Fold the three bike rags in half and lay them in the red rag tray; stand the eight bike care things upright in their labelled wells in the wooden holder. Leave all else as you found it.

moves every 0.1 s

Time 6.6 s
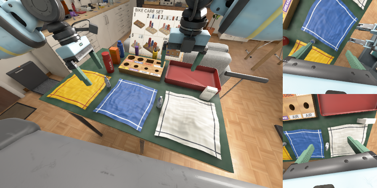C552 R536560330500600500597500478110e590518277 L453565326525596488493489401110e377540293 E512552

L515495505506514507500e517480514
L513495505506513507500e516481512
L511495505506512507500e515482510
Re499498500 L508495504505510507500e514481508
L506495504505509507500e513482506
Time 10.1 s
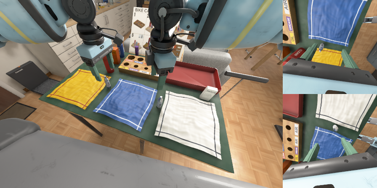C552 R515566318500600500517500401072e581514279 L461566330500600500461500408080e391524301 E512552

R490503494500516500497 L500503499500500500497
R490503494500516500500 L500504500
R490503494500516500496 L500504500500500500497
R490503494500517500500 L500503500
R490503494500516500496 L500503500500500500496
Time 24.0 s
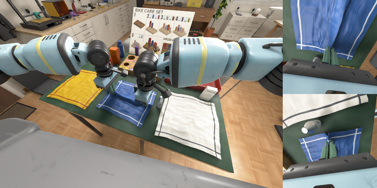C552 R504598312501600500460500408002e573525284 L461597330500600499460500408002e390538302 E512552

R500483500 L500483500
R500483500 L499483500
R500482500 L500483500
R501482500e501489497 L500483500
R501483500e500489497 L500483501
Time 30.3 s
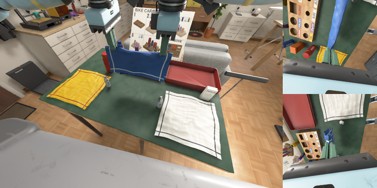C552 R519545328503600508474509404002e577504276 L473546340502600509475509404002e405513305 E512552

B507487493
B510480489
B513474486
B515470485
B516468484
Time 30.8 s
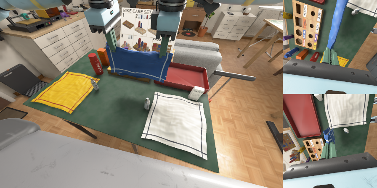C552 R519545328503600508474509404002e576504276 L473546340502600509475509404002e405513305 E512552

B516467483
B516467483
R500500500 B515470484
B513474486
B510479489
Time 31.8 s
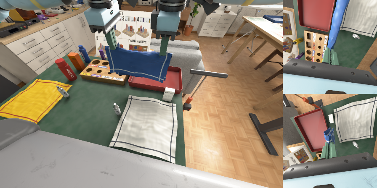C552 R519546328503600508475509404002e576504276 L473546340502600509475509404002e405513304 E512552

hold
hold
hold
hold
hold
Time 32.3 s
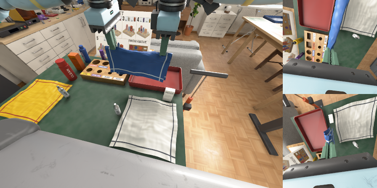C552 R519545328503600508474509404002e576504276 L473546340502600509475509404002e405513304 E512552

hold
hold
hold
hold
hold
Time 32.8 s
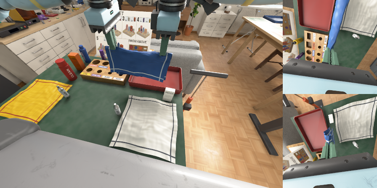C552 R519545328503600508474509404002e576504276 L473546340502600509475509404002e405513305 E512552

hold
R502500502 L502500502
R504501505501500500500 L504501504501500500500
R507502509502500500500 L507502508502500500500
R509503513502500499500 L509503512502500499500
R513504517503500499500 L513504517503500499500
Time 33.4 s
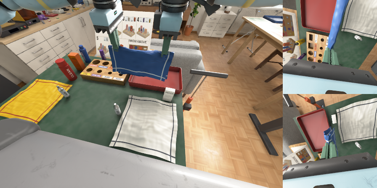C552 R521546332503599510474511404002e577505277 L476546343503599510475511404002e408514306 E512552

R515505520503499499500 L515505521504500499500
R517505522504499499500 L517505521504499499500
R517505523504499499500 L517505522504499499500
R517504523504500500500 L517505522504500499500
R517505523504500499500 L517505522504500499500e519500504
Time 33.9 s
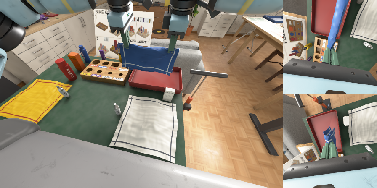C552 R530549342504599516476517404002e578508278 L484549354504599516476517404002e418515309 E512552

R518505523504499499500 L518505522504500499500e521500504
R517505523504499499500 L518504522504499499500e522502504
R517505523504500499500 L517505522504499499500e521502503
R516505523504500499500 L517505522505500499500
R517504523504499499500 L517505522505500499500
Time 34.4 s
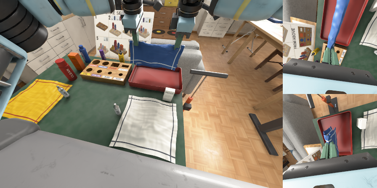C552 R539551355506597523477524406002e577512279 L494551366506597523477524405002e430516311 E512552

R516505522504499499500 L517505522504500499500
R515506521504500499500 L515506521504499499500
R513508519504500499500 L513507518
R510510516 L510509516503500500500
R507511514503500500500 L508511514503500499500
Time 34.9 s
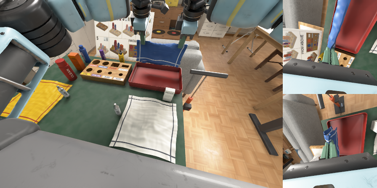C552 R548556367507595529478530407002e575516282 L502556378507595529478530407002e442519312 E512552

R504513511503500500500 L504513511503500499500
R502514509 L502515508
R501514507501499499500 L502515506501500500500
R501515505502500499500 L502514506501500500500
R501514503 L501514504501500500500
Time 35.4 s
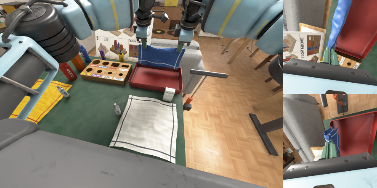C552 R550563372508594532479533408002e574521283 L504563382507594532479533408002e445524312 E512552

R501513502 L500514502e496504500
R500513500 L499513500
R500514499 L500512498
R499513498 L500513497
R499511496 L499512496
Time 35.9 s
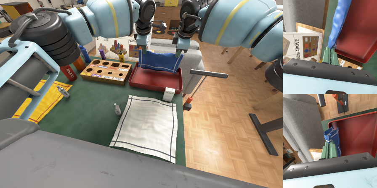C552 R550571372508594533478534409002e576524283 L504571382507594533479534408002e443527313 E512552

R499510494499500501500 L499511495
R499510493 L498510494499500500500
R498510492499499500500 L498510492498500500500
R498509491498500500500 L498509490
R498509490 L498508490498500500500
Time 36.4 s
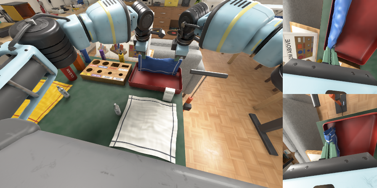C552 R549577368507595531478532408002e580525283 L503577379507595531479532408002e438529314 E512552

R498509490498500501500 L497508490
R499508490 L498509490498500501500
R498508490498500500500 L498509490
R498509490498500500500 L498509490498500500500
R498509491 L497509490498500500500e493499500
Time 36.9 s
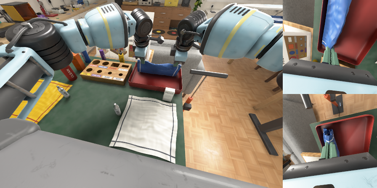C552 R548581362507596528478529407002e584527282 L502582373507596528478529407002e435531314 E512552

R498509491499500500500e505500499 L498510490498500500500
R498510491498500501500e505498498 L498509491
R498509491498500501500e504500499 L498509491498500500500
R498510491498500500500 L498510491498500501500
R498510491 L498510491
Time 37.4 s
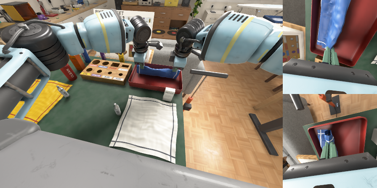C552 R547587357506597525478526406002e587527281 L501586368506597525478526406002e432532314 E512552

R498509491499500500500 L498510491499500500500
R498510491498500501500 L498510491498500500500
R498510491 L498509491
R498510491498500500500 L498509491498500501500
R498509491498500500500 L498510491
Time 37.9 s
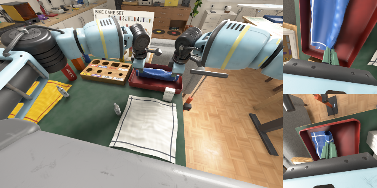C552 R546592352506597523478523405002e589529280 L500592363505597523478523405002e429534315 E512552

R498509491 L498510491498500500500
R498509491499500501500 L497509491
R498509491 L498508491499500500500
R498508491499500500500 L498508491
R498507491 L498508491499500500500
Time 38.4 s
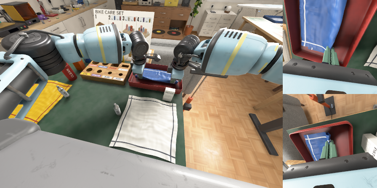C552 R544597347505598521478521405002e592530279 L498597358505598521478521405002e426536314 E512552

R498507492499500500500 L498507492
R499506493 L499505493
R499504494 L499504494
R499503496 L499503496
L499502498
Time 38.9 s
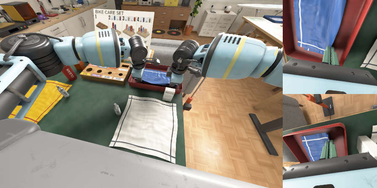C552 R544599344505598520478521405002e593531279 L498599355505598520478521405002e424538314 E512552

hold
R500500500
hold
hold
R500500498500500500516 L500500498500500500516
R499500497 L499500497
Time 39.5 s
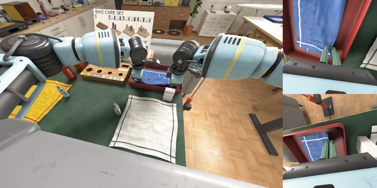C552 R543600343505598520478521405002e593531278 L497600354505598520478521405018e424538314 E512552

hold
hold
hold
hold
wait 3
R500499499 L500499499
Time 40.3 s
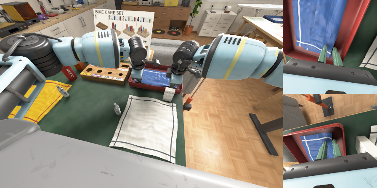C552 R543600343505598520478521405018e593531278 L497600354505598520478521405018e424538314 E512552

R500498499
R500497498 L500497498
R500496497 L500495497
R499493497 L499493497
R499491497499500500500 L499491497499500500500
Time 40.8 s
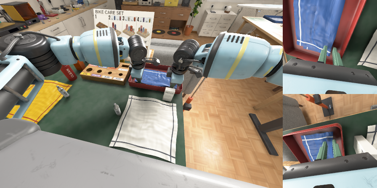C552 R543598342505598520478521405018e594530278 L497598352505598520478521405018e423537314 E512552

R500490497 L499490497498500501500
R500489497498500500500 L499489497e500490499
R499487496498500501500 L500487497498500500500
R499485496498500501504 L500485497498500500504
R499483496497500500500 L499482496498500501500
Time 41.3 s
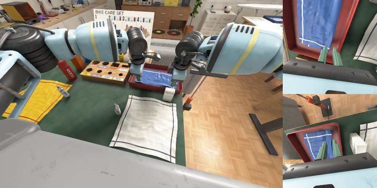C552 R543591340504598517478517404022e595527277 L497591351504598517478517404019e423533314 E512552

R499479497497500500504 L499479496497500501507
R499478496497500501500 L499479496497500501500
R500478495497500501503 L499478496497500501503
R499479496498500500500 L499479496
R499482497498500500500 L499482497498500500500
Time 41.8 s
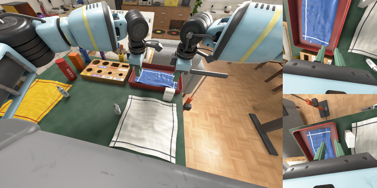C552 R542579338503599512477512403029e594522276 L496579348503599512478512403029e423528313 E512552

R499488498 L499488498498500500500
R500493499499500500500 L500493499
R500497499
R500499500 L500499500
hold
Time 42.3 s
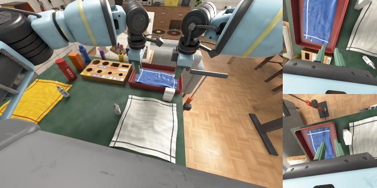C552 R542575337503599510478511403029e593520276 L496575348503599510477511403029e423526313 E512552

hold
L500502502
L501504504499500501493
L501508508498500501500
L502511512497500500486e509504502
L503514515497500500500
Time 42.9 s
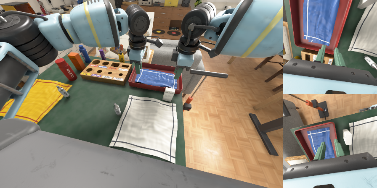C552 R542575337503599510478511403029e593520276 L496579351502600507477507403029e426528314 E512552

L503515516497500501480
L503516517497500501500
L502516517497500501493
L502515515498500501500
L502515512498500501500
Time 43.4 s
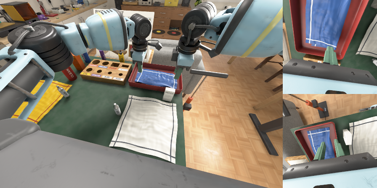C552 R542575337503599510478511403029e593520276 L498586359500600501477501403000e435533315 E512552

L501514508
L501513504
L500512502
L500512501
L500513500
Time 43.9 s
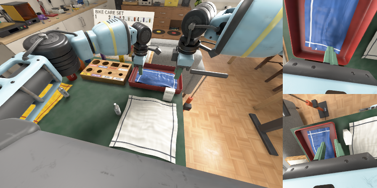C552 R542575337503599510478511403029e593520276 L498594362500600500477500403000e438537315 E512552

L500512500
L500511500
L500509500e501501500
L500506500
L500503500
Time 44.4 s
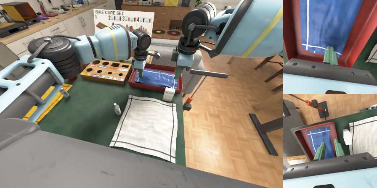C552 R542576337503599510478511403029e593520276 L498600362500600500477500403000e438540315 E512552

L500503500
hold
hold
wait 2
L500501500
L500502500
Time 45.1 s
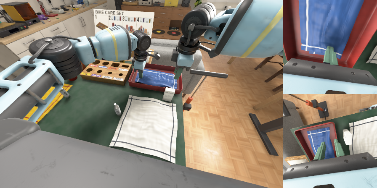C552 R542576337503599510478511403029e593520276 L498601362500600500477500403000e438540315 E512552

L500503500
L500502500
L500502500
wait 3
L500501499
L499501498
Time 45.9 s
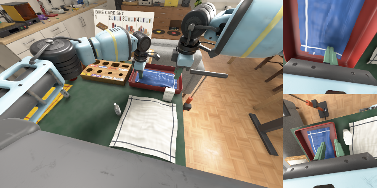C552 R542576337503599510478511403029e593520276 L498602362500600500477500403000e438541315 E512552

L498501497
L498501497
L498501496
L498501496
L498501497
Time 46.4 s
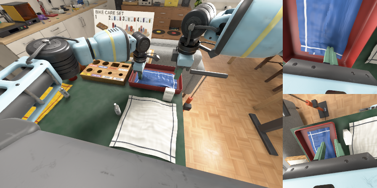C552 R542576337503599510478511403029e593520276 L497602361500600500477500403000e436541315 E512552

L498501497
L498501496
L498501497
L498501498
hold
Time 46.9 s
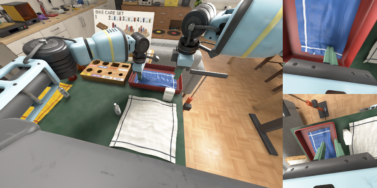C552 R542576337503599510478511403029e593520276 L497602359500600500477500403000e434540315 E512552

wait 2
L500500500
L500498500
L500494500
L500490500
R500499499 L500486499
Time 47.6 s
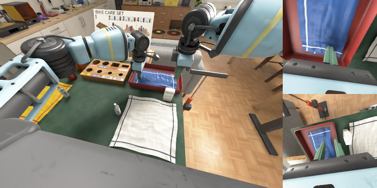C552 R542576337503599510478511403029e593520276 L496599359500600500477500403000e434539315 E512552

L500483498499500500510
R499499497499500501500 L500479496500500500508
R499499496 L499476494500500500513e495486499
R499499494499500500500 L498475491e493483498
R498499492498501500500 L498474488500500500519
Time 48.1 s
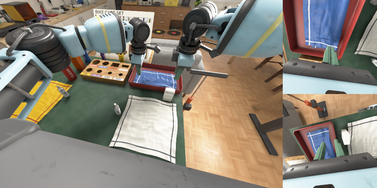C552 R542575335502600509477510403029e594520276 L496589357500600500477500403001e431533314 E512552

R497499489 L497475484
R497499485498500500503e504494496 L496479479500500500505
R496499479 L495485473
R495500474498500501500 L495490468499500500504
R494502469498500501500 L494494464
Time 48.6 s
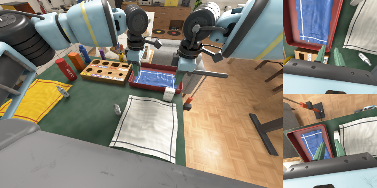C552 R540574327502600506477507403032e597518273 L494578345500600501477501403028e423527313 E512552

R493502466498500500504 L493498460499500500504e479495495
R492502465498500500500 L493500458e481494495
R492502465498500501500 L493500458500500500504
R493502465498500501500 L493500458
R493503465498500500503 L493500459499500500500
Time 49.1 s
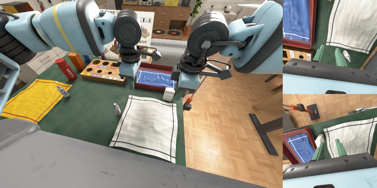C552 R535576306500600503477503403036e602516269 L490577320500600501477501403036e414525311 E512552

R493504467498500500500e504496496 L493502461
R494507470e503498497 L493506465499501500504
R495511475498500501500e501501499 L494510471
R496514479 L495513476
R497516483 L495516481
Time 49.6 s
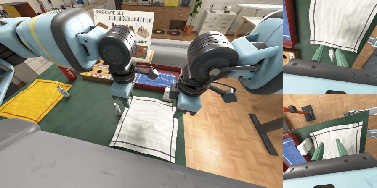C552 R531581291500600500477500403039e604516268 L486581303500600500477500403040e410526310 E512552

R497518486 L496518485e498506501
R498517489 L497516488e499505501
R498513492 L497513491e499504501
R499509494 L498509494
R499505497 L499504497
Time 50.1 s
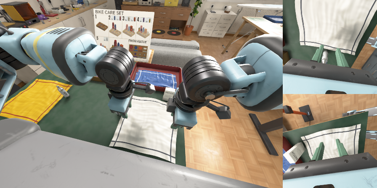C552 R530588285500600500477500403039e604519269 L484588296500600500477500403040e409529310 E512552

L499503498
hold
L500500500
hold
R500500500
R500502500 L500501500
R500504500 L500504500
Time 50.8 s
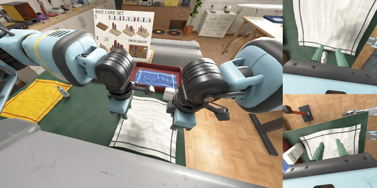C552 R530589285500600500477500403039e604520270 L484589296500600500477500403040e409529310 E512552

R500507500 L500508500
R500510500 L500510500
R500513500 L500512500
R500515500 L500514501
R500515500 L500515501
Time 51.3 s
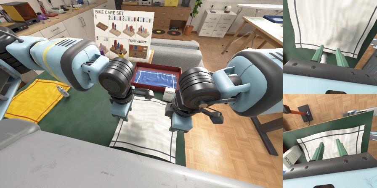C552 R530595285500600500477500403039e604523271 L484594296500600500477500403040e409533311 E512552

R500514500 L500515500
R500513500 L500513500
R500511500 L500511500
R500509500 L500509500
R501507500 L500506501
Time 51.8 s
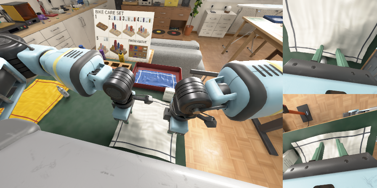C552 R530602285500600500477500403039e603528272 L484602296500600500477500403040e410537311 E512552

R501504500e499499501 L500503500
R500503500 L500502500
L500502500
R500501500
hold
hold
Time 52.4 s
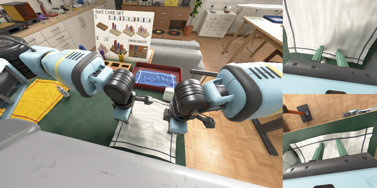C552 R530603285500600500477500403039e603528272 L484603297500600500477500403040e410537311 E512552

R500501500500500500495 L500502500499500500494
hold
hold
L500502499500500500500
R500501500500500500495 L500502499500500500495
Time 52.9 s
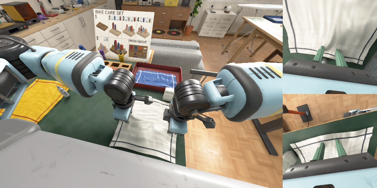C552 R530603285500600500477500403035e603528272 L484603297500600500477500403035e410538311 E512552

hold
hold
hold
R500501500500500500494 L500502499499500500494
hold
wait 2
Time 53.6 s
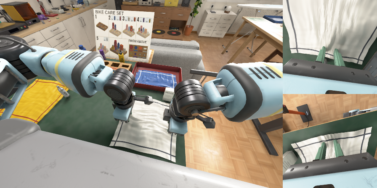C552 R530603285500600500477500403025e603528272 L484603297500600500477500403026e410538311 E512552

R500501500500500500495 L500502499500500500494
hold
hold
hold
R500501500500500500494 L500501500499500500494
